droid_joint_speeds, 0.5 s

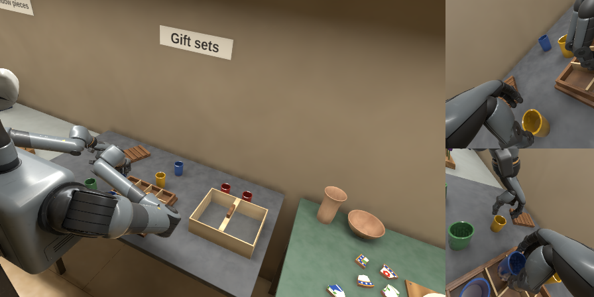R joints 42 22 -63 109 19 -80 55, 496 98 939, -1 -1 -100, 89 45 -1, 44, tips 17 15 124, 26 76 125, 6 75 124, -13 40 63. L joints 33 75 -56 114 43 -43 46, 579 264 913, 1 1 -100, -96 26 0, 60, tips 17 -8 123, 27 -85 125, 6 -85 124, -13 -40 67. Torso joints 706. Base. Camera -206 -624 1737, 80 27 -53, 39 -91 12

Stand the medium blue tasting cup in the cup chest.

[-0.09, -0.01, -0.09, -0.13, -0.12, 0.17, 0.02, 0.71, -0.002, 0.009, -0.002, 0.000, -0.006, -0.002, 0.000, -0.006, -0.002, 0.000, 0.002, -0.006, -0.08, -0.09, -0.03, -0.06, -0.15, 0.05, 0.05, 0.37, 0.000, 0.000, 0.000, 0.000, 0.000, 0.000, 0.000, 0.000, 0.000, 0.000, 0.000, 0.000, 0.000, 0.000, 0.000, 0.000]
